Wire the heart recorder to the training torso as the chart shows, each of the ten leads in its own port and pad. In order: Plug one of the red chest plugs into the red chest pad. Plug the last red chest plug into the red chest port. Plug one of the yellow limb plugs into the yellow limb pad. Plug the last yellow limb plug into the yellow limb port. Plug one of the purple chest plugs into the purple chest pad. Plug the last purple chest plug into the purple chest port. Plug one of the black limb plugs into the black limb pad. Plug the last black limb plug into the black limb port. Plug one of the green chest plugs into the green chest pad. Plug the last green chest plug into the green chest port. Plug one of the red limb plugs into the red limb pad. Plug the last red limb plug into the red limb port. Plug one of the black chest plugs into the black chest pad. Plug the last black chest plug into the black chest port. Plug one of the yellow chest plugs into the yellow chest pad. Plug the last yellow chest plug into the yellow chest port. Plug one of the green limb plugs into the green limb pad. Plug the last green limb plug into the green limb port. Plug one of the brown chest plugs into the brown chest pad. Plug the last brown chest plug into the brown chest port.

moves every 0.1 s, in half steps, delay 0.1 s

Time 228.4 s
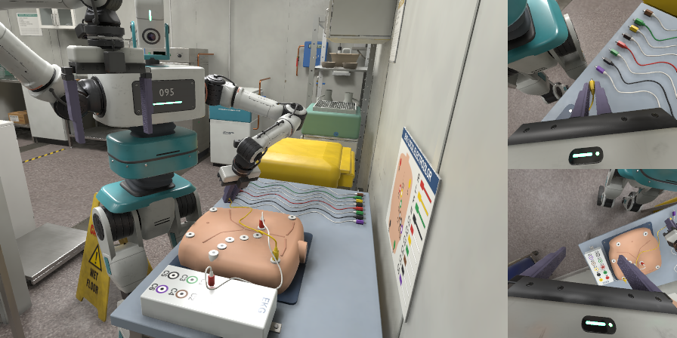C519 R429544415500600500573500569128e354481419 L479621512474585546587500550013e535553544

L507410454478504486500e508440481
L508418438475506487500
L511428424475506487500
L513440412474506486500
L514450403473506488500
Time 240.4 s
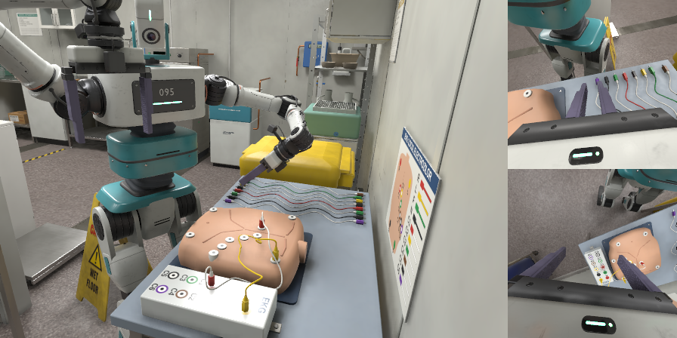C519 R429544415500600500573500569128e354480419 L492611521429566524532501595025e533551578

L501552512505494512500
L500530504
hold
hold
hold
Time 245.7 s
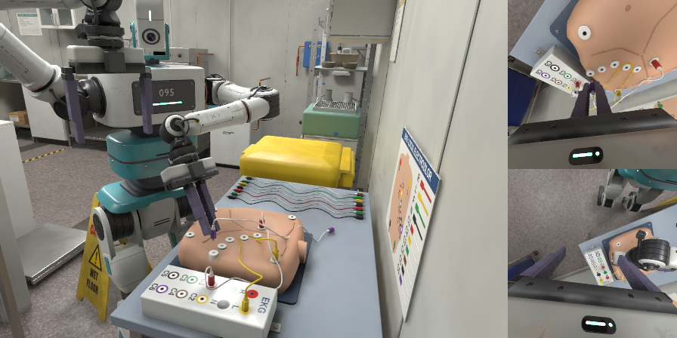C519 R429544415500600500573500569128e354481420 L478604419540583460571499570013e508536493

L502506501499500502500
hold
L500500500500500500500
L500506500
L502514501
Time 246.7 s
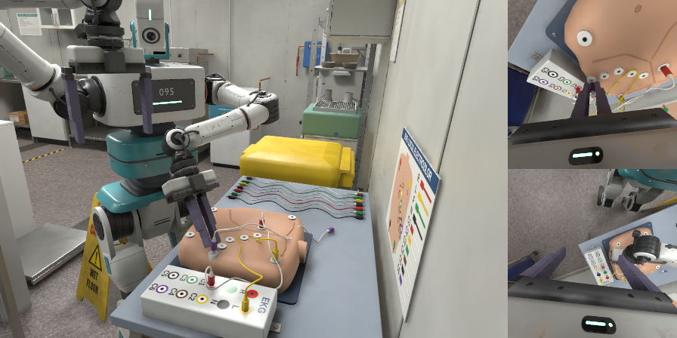C519 R429544415500600500573500569128e354480419 L478610418540582458572500569013e508539494

L500518504504500502500
L499522506505500503500
L498526508507500504500
L498524508
hold
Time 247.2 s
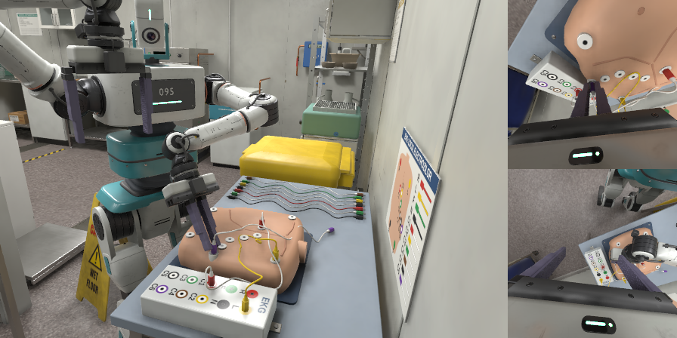C519 R429544415500600500573500569128e354480419 L478612418540582459572500569013e507541494

L502518505505500503500
L501506503502500501500
L500500500
hold
L500500500500500500500
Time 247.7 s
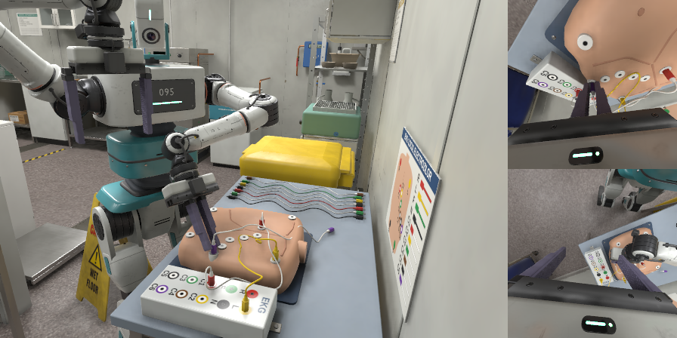C519 R429544415500600500573500569128e354480419 L478612418540582459572500569013e507541494

hold
hold
L500500500500500500510
L500500500500500500506
hold
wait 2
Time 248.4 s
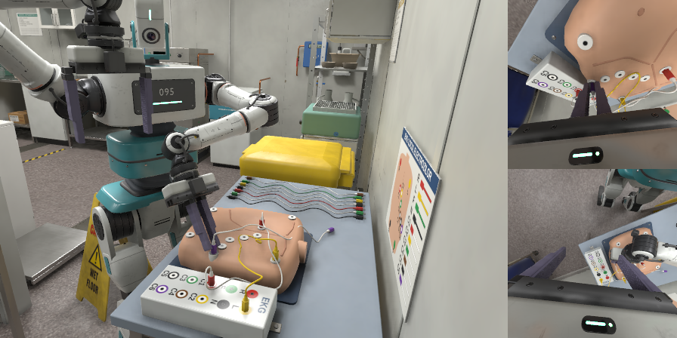C519 R429544415500600500573500569128e354480419 L478612418540582459572500569019e507541494

hold
L506484494
L515458485
L517456484
hold
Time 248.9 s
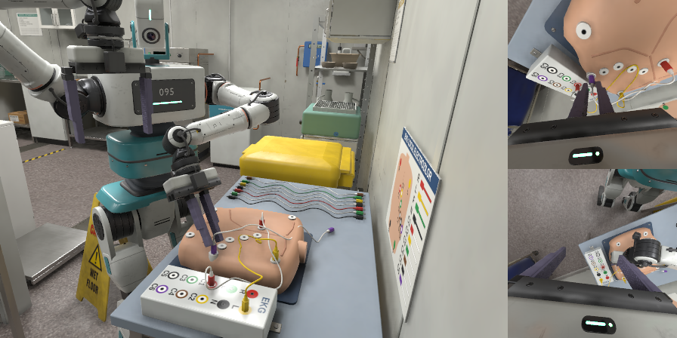C519 R429544415500600500573500569128e354480419 L480606416540582459572500569019e508539494

hold
hold
L500500500500500500489
hold
hold
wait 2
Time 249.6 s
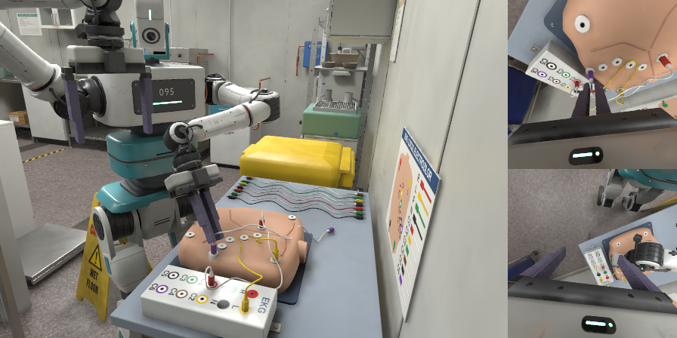C519 R429544415500600500573500569128e354480419 L481605416540582459572500569007e508537494

hold
L500504500
L499510502e498500499
L500516504502500501500e498502499
L501524507506500501500e498508499
L500534509508500502500e496514498
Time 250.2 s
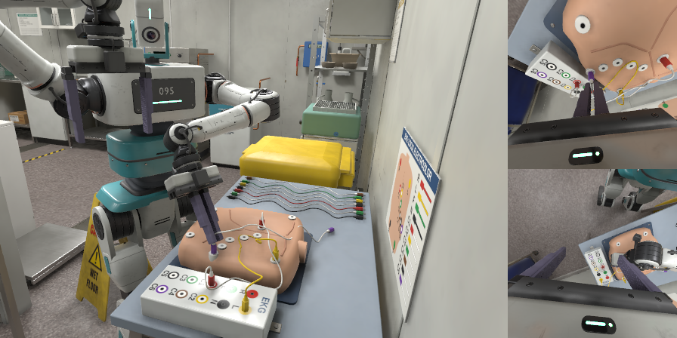C519 R429544415500600500573500569128e354480419 L481606416540582458572500569008e508537494

L500542513510500503500
L500546516
L500546516
L501536512507498504500
L501518507504498502500
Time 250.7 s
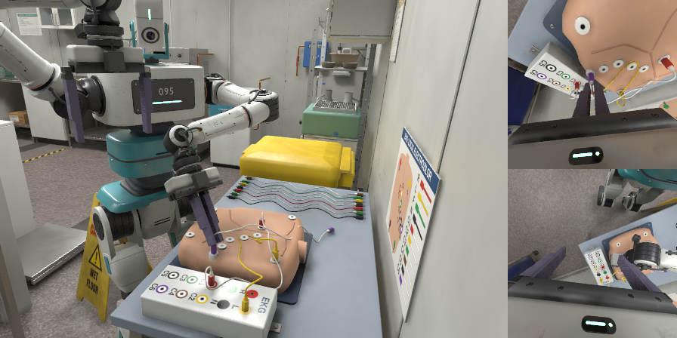C519 R428544415500600500573500569128e354480419 L481607416540582459572500569009e508538494

L501508503502500501500
L501506503
hold
hold
hold
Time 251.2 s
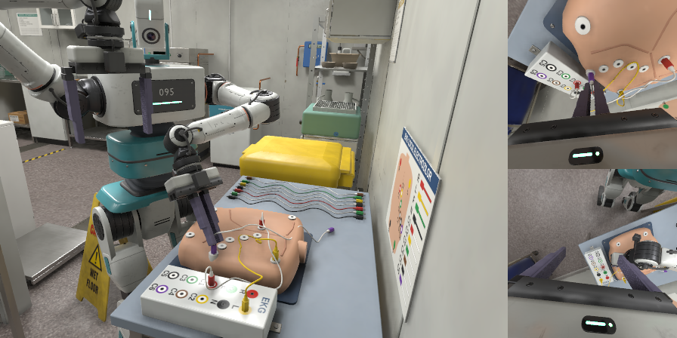C519 R429544415500600500573500569128e354480419 L481607416540582458572500569009e508538494

L501506503502500501516
hold
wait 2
L500504500
hold
L494486506
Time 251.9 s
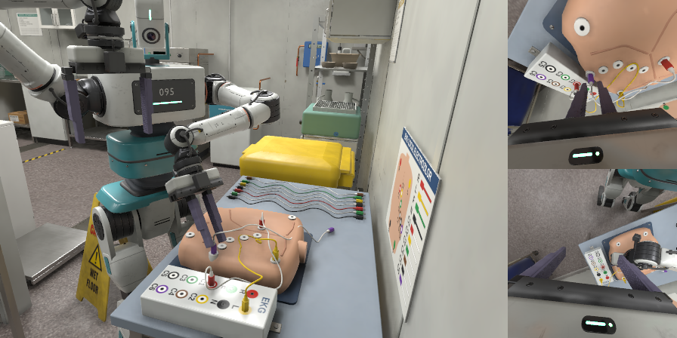C519 R429544415500600500573500569128e354480419 L481608416539582459572500569025e508538494

L485460515
L482442525505508503500e516462509
Re499500502 L490438536513518509500e531456526
L512452541517526514500
L543474543519528515500
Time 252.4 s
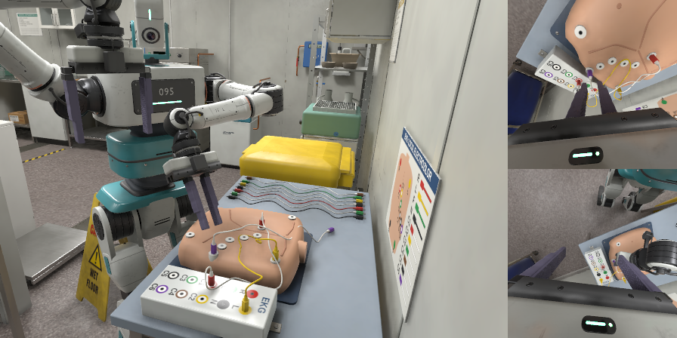C519 R429544415500600500573500569128e354480420 L478597421534585460577499564025e512531497

L560490544520528513500
L566496542521530511500
L568500543523530512500
L568500543524528511500
L568500543523528508500
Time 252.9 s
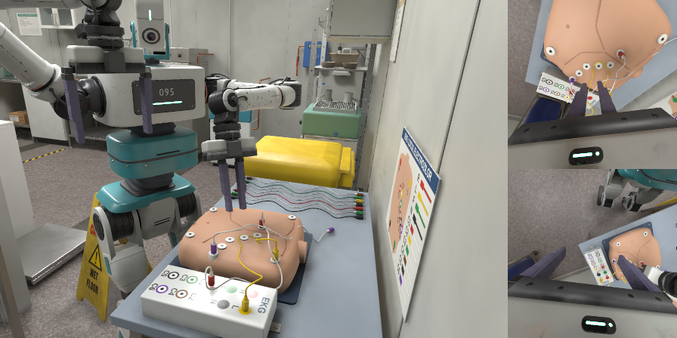C519 R429544415500600500573500569128e354480420 L493593433513595471591500540025e527530515

L569500541522530505500e518492535
L569500541523530503500
L569498541525530504500
L569500541526530503500
L569502541525530500500
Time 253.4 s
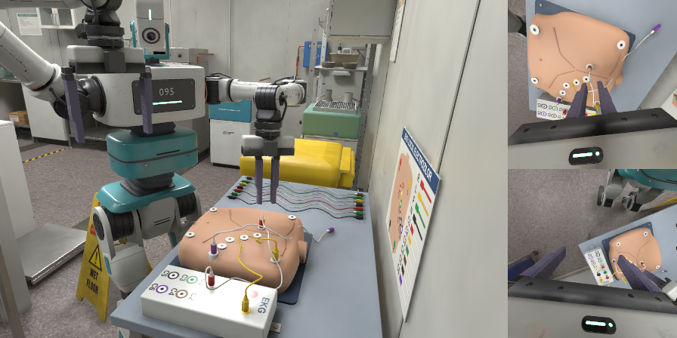C519 R429544415500600500573500569128e354480420 L512593445501600491599500513025e532529523

L569502541523528499500
L569504541524528497500
L567508540522530496500
L568510539523530494500e493490487
L567516540524530493500
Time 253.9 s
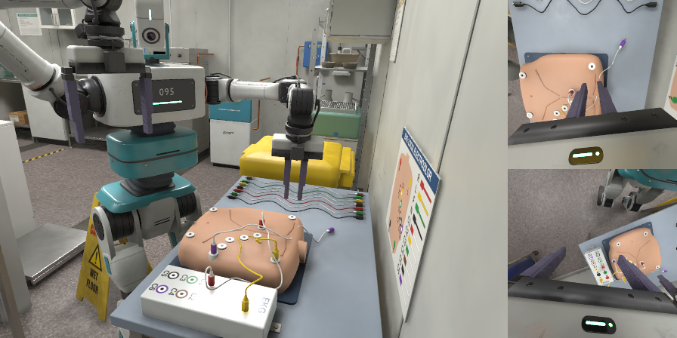C519 R429544415500600500573500569128e354480420 L531594457502599514599500485025e531529523

L565520539523530492500
L563526539523530492500
L562534536524530490500
L557542533522528489500
L549550531520528488500
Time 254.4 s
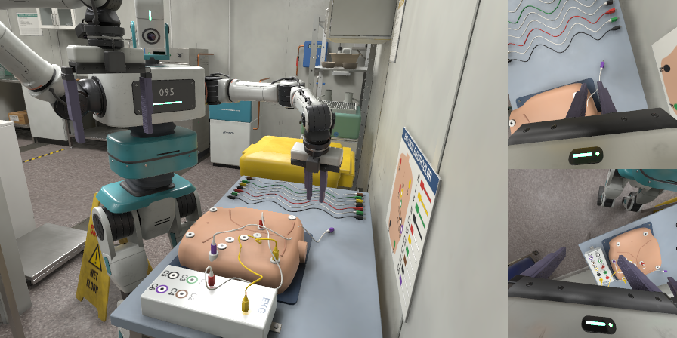C519 R429544415500600500573500569128e354480420 L549600468515593533591500458025e530530519

L541560524519530485500
L533568518519530485500
L521568511516526488500e491528488
L511560506510518490500e490524485
L504542502506510494500
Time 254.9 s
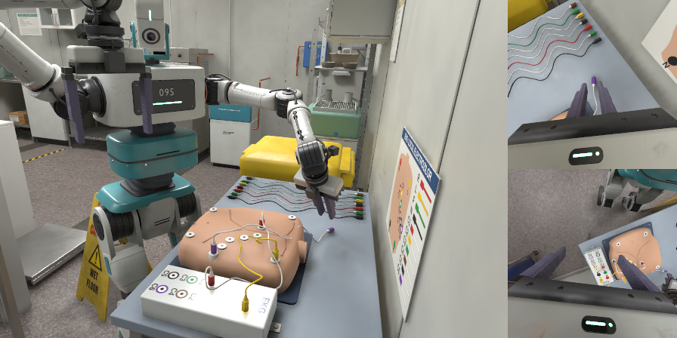C519 R429544415500600500573500569128e354480420 L559615474534584543578501437025e528538516

hold
L500502500
hold
hold
L513516514494504506505
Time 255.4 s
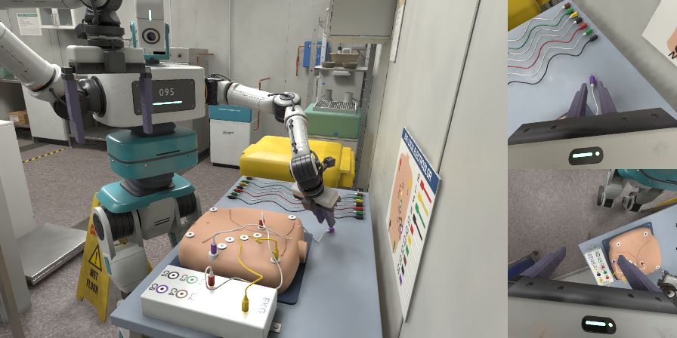C519 R429544415500600500573500569128e354480420 L560622474540581543574500432025e527541515

L523530526490508510500
L522534527490508510500
L514532517492506507500
L507528508
L503522504
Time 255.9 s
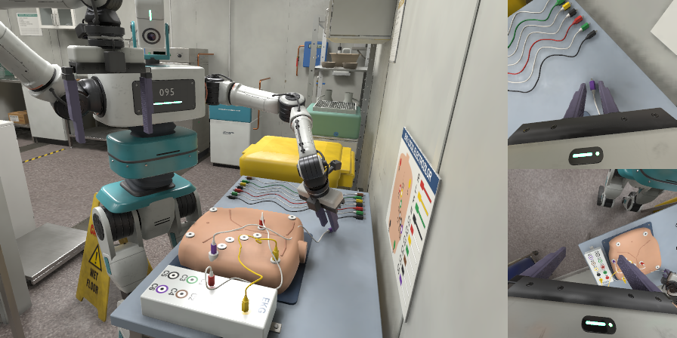C519 R429544415500600500573500569128e354480420 L564629479536586535570500428030e532542524

hold
hold
L500500500
hold
L500500500500500500470
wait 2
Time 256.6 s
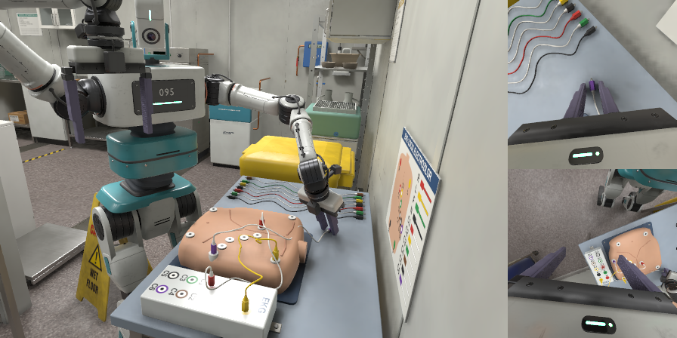C519 R429544415500600500573500569128e354480420 L565632480536586535570500428030e531544524

hold
hold
hold
L500496500
L498470499498500504500
L496442495494496506500
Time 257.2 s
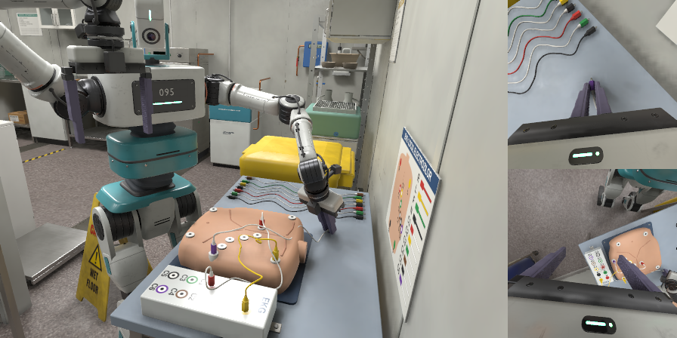C519 R429544415500600500573500569128e354480420 L564632480536586535570500428013e532544524

L486418488490492510500e512452520
L475406482484488517500
L463406471481486519500
L450414462479484518500
L438424451479484518500
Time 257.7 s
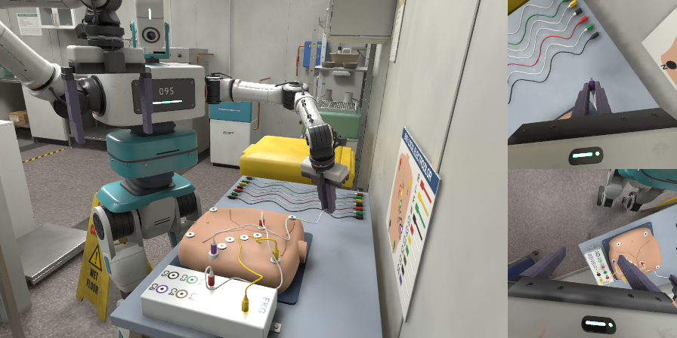C519 R429544415500600500573500569128e354480420 L559610475523594526575500434013e535533531

L430434444479484518500e496474491
L420448437477484517500e495478493
L415458434475484516500
L413468430474484518500
L411476429474486518500
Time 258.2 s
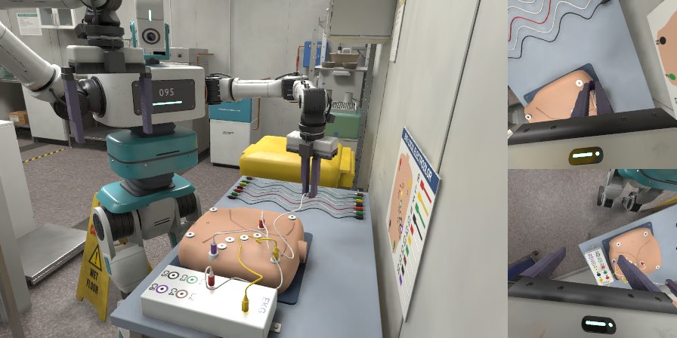C519 R429544415500600500573500569128e354480420 L539593459505600507585499447013e534526530

L411484429474486515500
L411488429473484513500e496506486
L409492428473484513500e494504486
L409498428473484513500e493514483
L411502429473484513500e493520480
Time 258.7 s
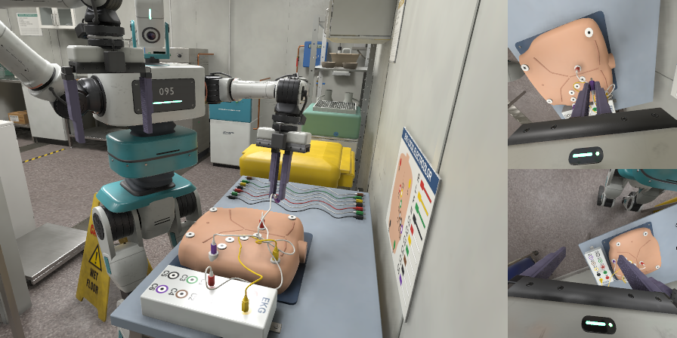C519 R429544415500600500573500569128e354480420 L514588440493598482592499460013e533528525

L411500429471486512500e490516476
L413504430472486510500e487518473
L413508430472484510500e485520469
L413510430471484507500
L413516433471486507500
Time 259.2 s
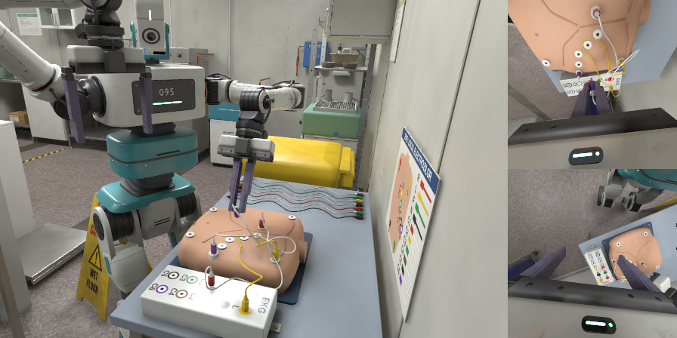C519 R429544415500600500573500569128e354480420 L490589420488589456597500474013e529533518

L416518432472486505500
L418526433470484505500
L420534437470484505500
L425542441471486503500
L437554448474486502500
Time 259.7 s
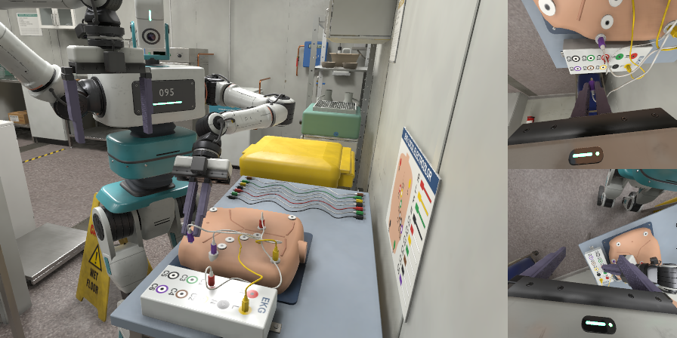C519 R429544415500600500573500569128e354480420 L466595401492573432599500488013e519544505

L452564458477488501500e449576477
L472562476482492499500e463564494
L487552491488494501500e476550503
L499532497e489526503
hold
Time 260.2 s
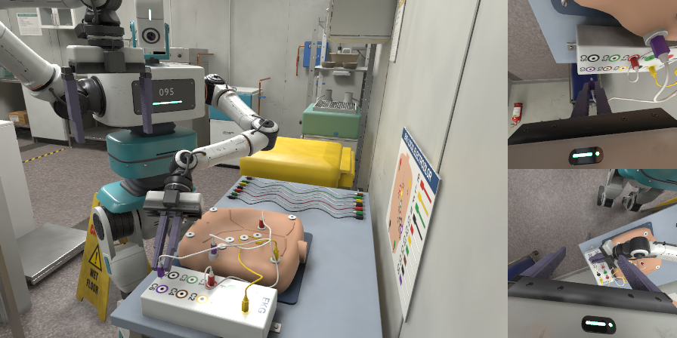C519 R429544415500600500573500569128e354480420 L454610392498559420600501497013e508561500

hold
L502502501
hold
L503510499
L503518499
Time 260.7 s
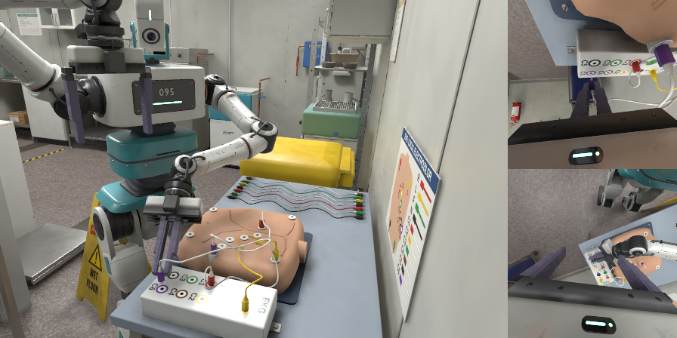C519 R429544415500600500573500569128e354480420 L454612392498559419600500498013e507562500

L502518501498500499500
L502514501
L502514501
L506516501504498497500
L504514502
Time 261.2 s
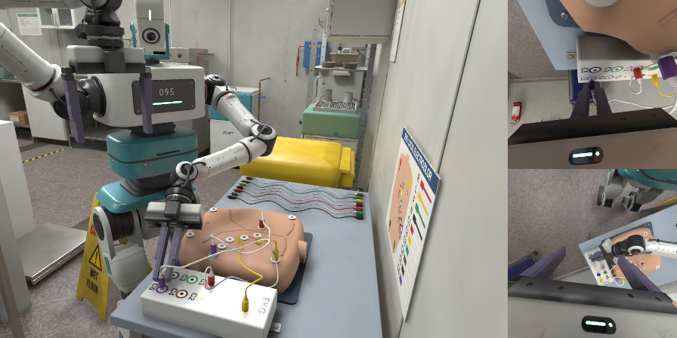C519 R429544415500600500573500569128e354480420 L454616392498558419600500497013e507565501

hold
hold
L505518503504498500500
L506526506507498499500
L508534506510498498500
L510540507512498499500
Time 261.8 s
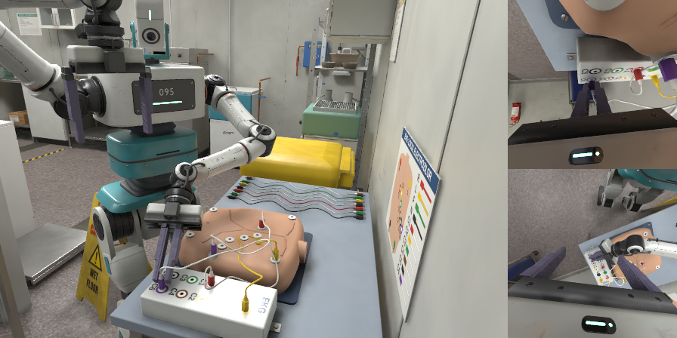C519 R429544415500600500573500569128e354480420 L454617392498558419600500498013e506566501

L509534509
L510532507
L506518506505498498500
L504502502502498501500e502494496
L502500501502498501500
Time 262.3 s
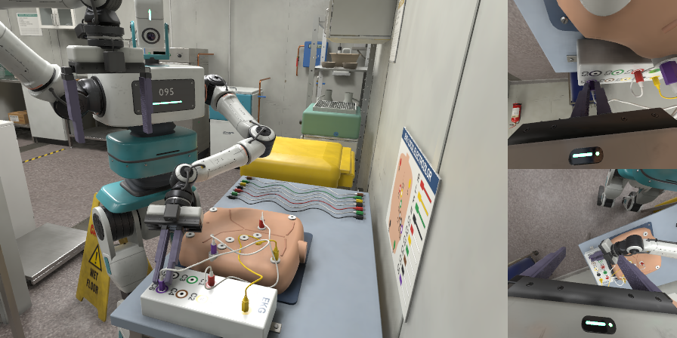C519 R429544415500600500573500569128e354480420 L454618392498558419600500497013e506566501

hold
hold
hold
L502498501501500498511
hold
